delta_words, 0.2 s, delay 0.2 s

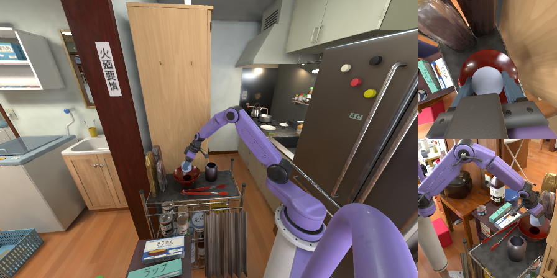R -144 511 746, -42 90 5, 11 0 99, 64. Camera 647, 0 41 91, 100 0 0

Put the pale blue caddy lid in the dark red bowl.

R right 1 down 45 tipaway 0 close 8
